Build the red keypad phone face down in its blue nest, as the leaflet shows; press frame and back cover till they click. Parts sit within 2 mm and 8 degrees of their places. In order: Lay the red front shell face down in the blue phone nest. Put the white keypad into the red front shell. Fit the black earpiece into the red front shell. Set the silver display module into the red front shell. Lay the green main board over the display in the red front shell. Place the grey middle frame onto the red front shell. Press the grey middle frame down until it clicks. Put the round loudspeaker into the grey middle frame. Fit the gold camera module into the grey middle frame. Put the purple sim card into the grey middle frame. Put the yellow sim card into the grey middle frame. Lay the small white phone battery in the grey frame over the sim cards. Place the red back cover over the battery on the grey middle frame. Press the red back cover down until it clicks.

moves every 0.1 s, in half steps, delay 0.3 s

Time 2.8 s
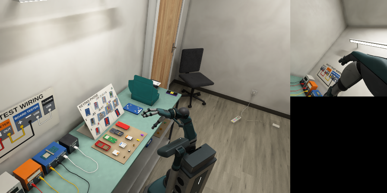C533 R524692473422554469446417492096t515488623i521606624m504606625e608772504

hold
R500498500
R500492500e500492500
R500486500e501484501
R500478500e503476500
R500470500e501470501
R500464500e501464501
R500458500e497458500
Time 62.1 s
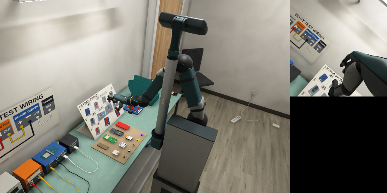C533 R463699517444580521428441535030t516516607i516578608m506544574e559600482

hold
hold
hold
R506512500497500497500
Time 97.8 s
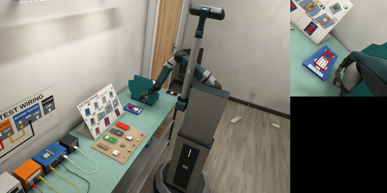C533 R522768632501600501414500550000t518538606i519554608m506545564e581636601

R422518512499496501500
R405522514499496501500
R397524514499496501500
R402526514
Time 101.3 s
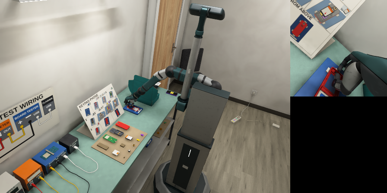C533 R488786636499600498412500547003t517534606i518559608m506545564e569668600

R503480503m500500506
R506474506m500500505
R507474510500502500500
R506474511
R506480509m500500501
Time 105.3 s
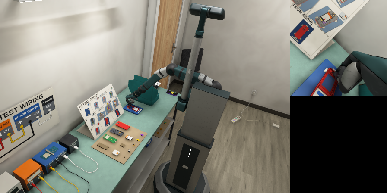C533 R489781635499600500411499545000t521544580i517546624m506544575e569663599

R499512499
R497512500
hold
R499510501i499505502
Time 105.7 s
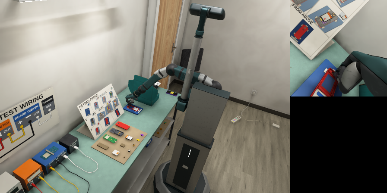C533 R488781635499600500411499545000t521544580i518545623m506544575e569664600

R500510500
R496504501
hold
Ri499505502
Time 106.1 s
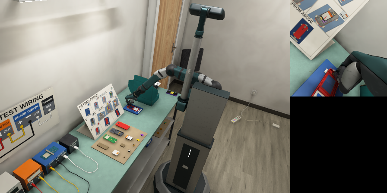C533 R488782636500600500410500545000t521544580i518546624m506544575e569665599

R499504501500500500500
Ri499506502
hold
R500502500i499506502
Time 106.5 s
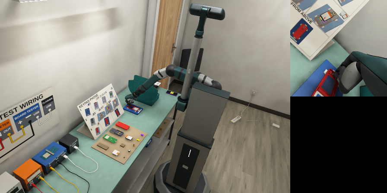C533 R487782636500600500410500544000t521544580i518546624m506544575e569665599

R500494500i499507502
R501484504i499508502
R504472513500502500500i499506502
R508468517i500502501
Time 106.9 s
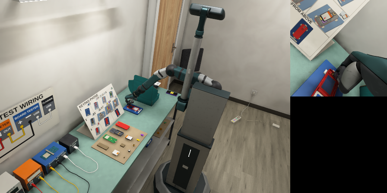C533 R487782636500600500410500544000t521544580i518546624m506544575e569665599

R510472516500502500500i500498500
R506480511500502500500i501495499
R504488507
R501492504
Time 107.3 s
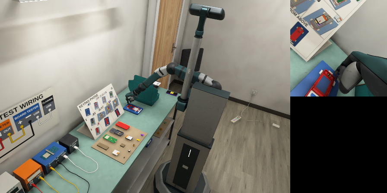C533 R488776638500600500411500545000t521544580i517552626m506544575e570661600

R501496501
hold
hold
hold
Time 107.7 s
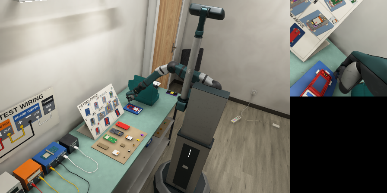C533 R489774640500600500411500546000t521544580i518547624m506544575e571658601

Rt500501502i499504501
Rt499499517i497518504
Rt497482538i497539504
Rt494453541i497551500
Rt496449527i500543496
Rt498460508i501527495
Rt500480499
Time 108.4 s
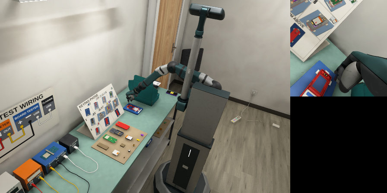C533 R489774639500600500411500546000t520543597i515561628m506544575e571658601

hold
hold
hold
R507496496501502504500t499514501i499489501
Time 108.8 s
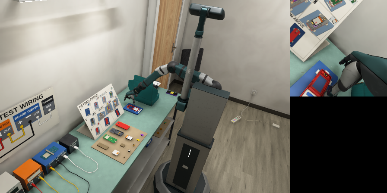C533 R489774639500600500411500546067t516491624i515603625m506544575e571658601

R516492493504502510500t499515501
R527486488510502519500t500514498i500487500
R536482482512502527500t500510492i500488490
R544480479514502531500t501512485i501487485
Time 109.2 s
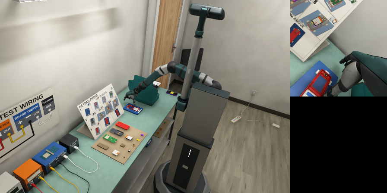C533 R489774639499600501411499546067t516491624i515603625m506544575e571658601

R548478478515502533500t500510485i501489484
R550478477517502534500t500504491i500497492
R548478475517502534500t499501497i499501500
R548480475517502534500t500503499i500499501m500500498
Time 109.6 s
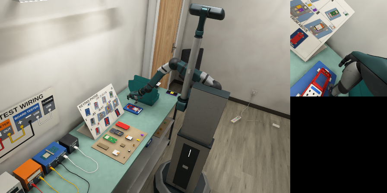C533 R495770636482598509414480547039t516510617i515583617m506544575e573650600

R546482478515502533500t500501499i500499499m500500499
R536486482512502527500t500502499i500497498
R528490486508500520500t500502500i500497499m500500497
R517494492505500514500t500503500i500497499
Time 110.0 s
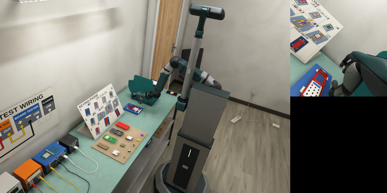C533 R505765632459589520423454544032t515515609i515580611m506544574e574647600

R510496496503500509500m500500497
R504498499501500504500m500500497
R501500499t501498499i500502499m500500504
hold
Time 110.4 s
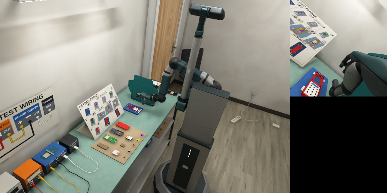C533 R511762629446580526431440541027t515518608i516576609m506544571e573650600

hold
Rt500499500
B496500500
B489500500
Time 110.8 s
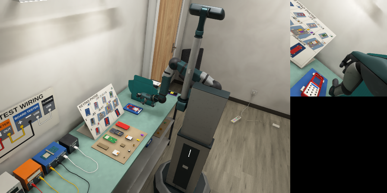C533 R511762629444579527432439540027t516518607i516577607m506543573e573651600

B480500500
B471500501
B463500502
B457500502
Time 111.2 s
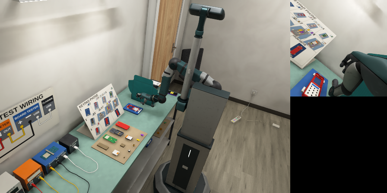C533 R510762628444579526432439541029t516517607i516577607m506544574e572651599

B450500502
B444500502
B438500502
B434500502
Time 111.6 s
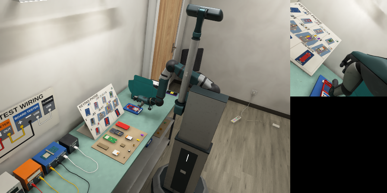C533 R503762614444579526432439540029t516517607i516578607m506544574e565651586

B430500502
B428500503
B426500503
B426500503
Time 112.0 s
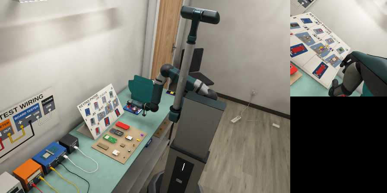C533 R490762592444579526432439540029t516517607i516578607m506544574e552651564

B427500503
B428500503
B430500502
B434500502
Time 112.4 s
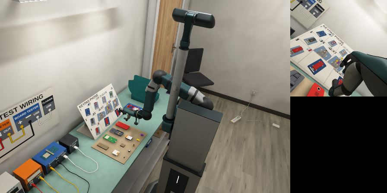C533 R475762564444579526432439539029t516517607i516578607m506544574e537651536

B439500502
B444500502
B450500502
B456500502
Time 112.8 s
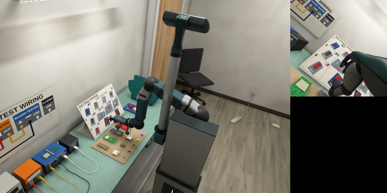C533 R460762537444579525431439539029t516517607i516578607m506544574e523651510

B463500501
B471500501
B480500501
B489500500
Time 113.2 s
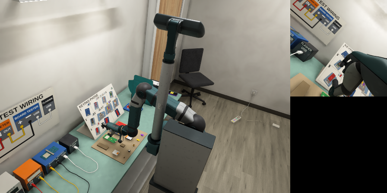C533 R450762517444579525431439539029t516517607i516578607m506544574e513651491

hold
hold
hold
hold
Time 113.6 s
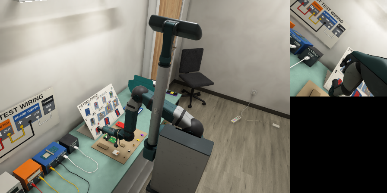C533 R445762509444579525431439538029t516517607i516578607m506544574e508651482

hold
hold
R509502497499500496500
R517504492494500491500
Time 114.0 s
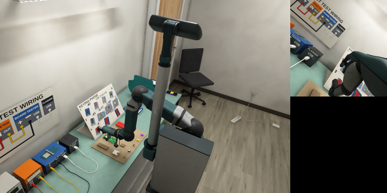C533 R446762509444579525431439538029t516517607i516578607m506544574e508651482

R530508485490500484500
R540512478488500476500
R548516475485500470500
R553518471482500467500
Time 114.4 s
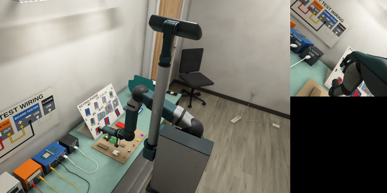C533 R447763508446581524429441540029t516517607i516578607m506544574e509649482

R557518470482500467500
R557518470482500467500
R556520471481500466500
R554520472481500466500
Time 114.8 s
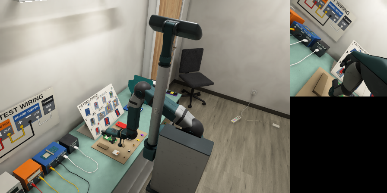C533 R457766503463592515420460545029t516517607i516578607m506544574e511642481

R550524474483500469500
R543528478486500474500
R526532486492500483500
R510532496
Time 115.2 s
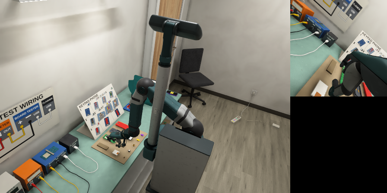C533 R470771496486599502414486549029t516517607i516578607m506544574e514635479

R501526499
R499514501
hold
hold
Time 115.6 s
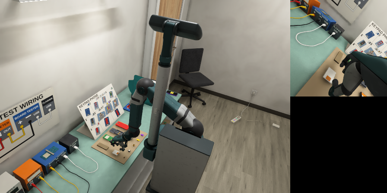C533 R477777493499600496413501549029t516517607i516578607m506544574e513637479

hold
R496510496
R493522493500498500500
R492528491
R493528490500498500500
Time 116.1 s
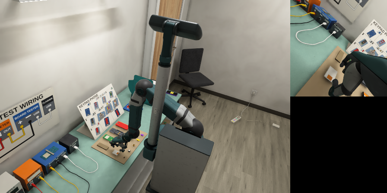C533 R476779493499600496413501549029t516517607i516578607m506544574e513639480

R496524493
R497520497
R500514500
R500510500
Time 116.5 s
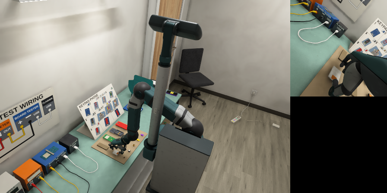C533 R475784491499600496412501548029t516517607i516578607m506544574e510644480

hold
hold
Rt501506499i501494500
Ri501490500
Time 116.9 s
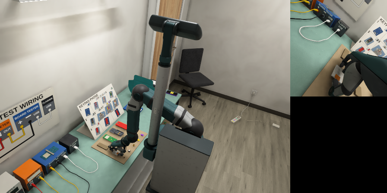C533 R474788491499600496412501548029t516517607i516578607m506544574e509647480

Ri501495500
Rt500499500i499500500
Rt499502499i500499499m500500498
Ri500498499m500500497
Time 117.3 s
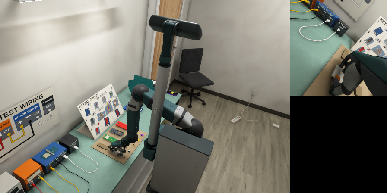C533 R474788491498600496412501548024t517520607i517573607m506544574e509647480

Rt500503499i501497499
R500494500t501504499i501496499m500500497
R500488500m500500497
R500480500m500500497
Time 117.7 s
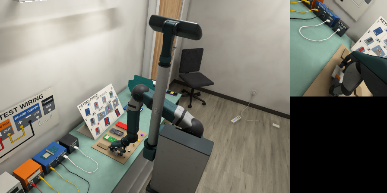C533 R474788491499600496412501548023t516520606i517573607m506544572e509647480

R500476500i500495499m500500497
R501476499
R500478500t500505499i501494499m500500497
R500486500
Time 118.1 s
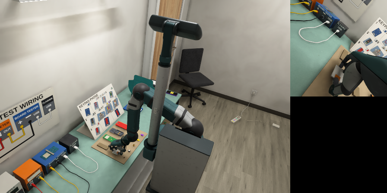C533 R474785491498600496412501548023t517520606i517573607m506544569e509645480

R500492500
Rt500506499m500501498
hold
hold
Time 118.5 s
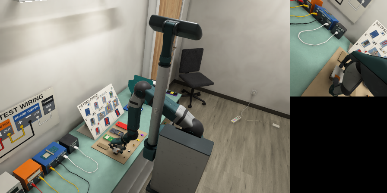C533 R474781491498600496412501548023t517520607i517573608m506544566e511641479

R496486501500500503500
R490470501501500507500
R482448504504500513500
R474430505505502517500
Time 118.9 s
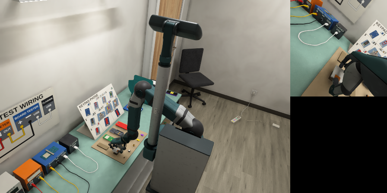C533 R474781491498600496412501548023t517520607i517572608m506545564e511641479

R469414508505502520500
R465404507507502521500
R465402507507502521500
R463402508505502523500
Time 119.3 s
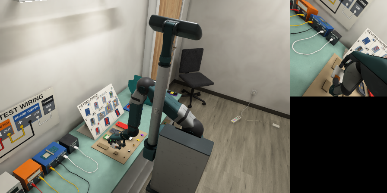C533 R470769492489599499413491549023t517520607i517572608m506545564e514634477

R463400508505502523500
R463402508505500523500
R463402508507500524500
R463402508507502524500
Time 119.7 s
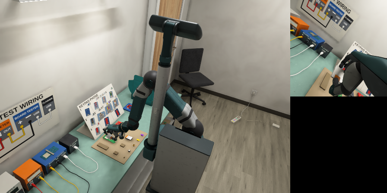C533 R461748494473596503417475549023t517520607i517572608m506545564e522621473

R463402508505502523500
R463402508505500523500t501504499i500496499m500500501
R463404508505500523500
R466410508505500523500m500499502
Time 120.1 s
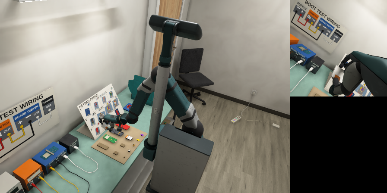C533 R453727496457590508422459548023t517520607i517572608m506545564e530612468

R472424508503500520500
R479444504503500514500
R486462503501500510500
R490476501501500507500
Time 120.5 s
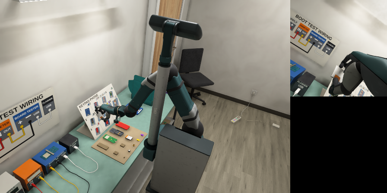C533 R445707498444582511430446547023t517520607i517572608m506544566e538605464

R496488501
Rm500500501
hold
hold
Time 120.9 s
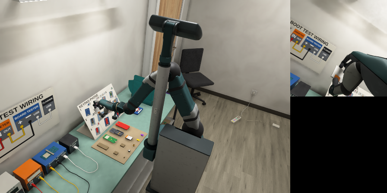C533 R442700499439578512434441546023t517520607i517572608m506544566e541603463

B501500500
R500500500 B506500500
B513500500
B520500500
B526500500
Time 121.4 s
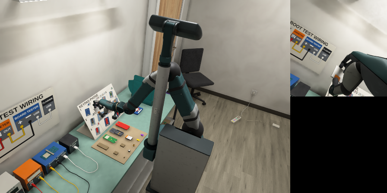C533 R442700499439578512434441546023t517520607i517572608m506544567e541603463

B532500500
B538500500
B545500499
B550500499
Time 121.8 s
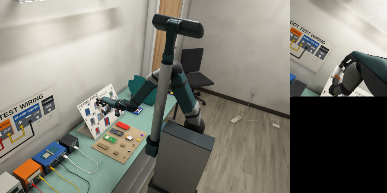C533 R446700507439578512434441546023t517520607i517572608m506544567e544603470

B555500499
B559500500
B564500500
B568500500
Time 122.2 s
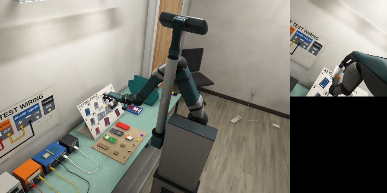C533 R455700524439578512434441546023t517520607i517572608m506544567e553603486

B571500499
B573500499
B574500499
B575500500
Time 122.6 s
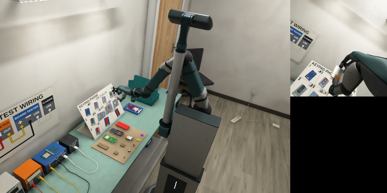C533 R468700548439578512434441546023t517520607i517572608m506544567e565603509

B576500500
B576500500
B576500499
B574500499
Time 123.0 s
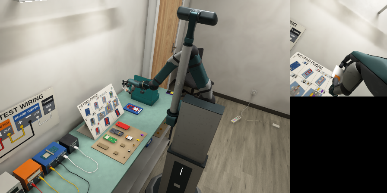C533 R483700576439578512434441546023t517520607i517572608m506544567e579603536

B572500499
B569500500
B566500500
B563500500
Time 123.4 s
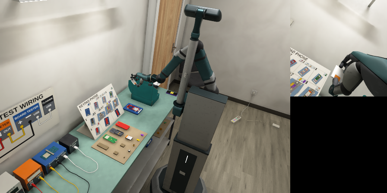C533 R498700604439578512434441546023t517520607i517572608m506544567e594603565

B558500499
B553500499
B548500500
B543500500
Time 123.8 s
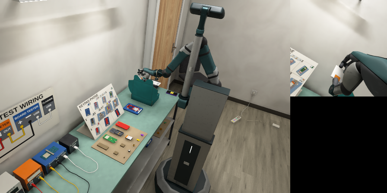C533 R510700628439578512434441546023t517520607i517572608m506544567e607603589

B537500500
B531500500
B524500500
B518500500
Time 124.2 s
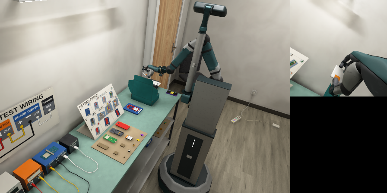C533 R520700646439578512434441547023t517520607i517572608m506544567e617603608

B511500500
B504500502
B500500513
B500500531
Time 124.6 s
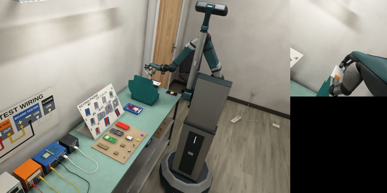C533 R524700654439578512434441547023t517520607i517572608m506544567e622603617

R500500497 B500500547
R500500500 B500500552
B500500547
B500500532
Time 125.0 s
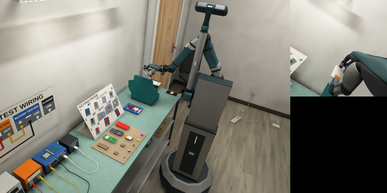C533 R521700647438578509432441543023t517520607i517572608m506544567e622603617

hold
R503500503
hold
hold
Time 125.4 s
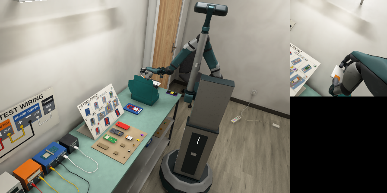C533 R515700631437578502427441534023t517520607i517572608m506544567e618603612

hold
R497514500497500497500
R492530500496500493500
R482554501494500489500
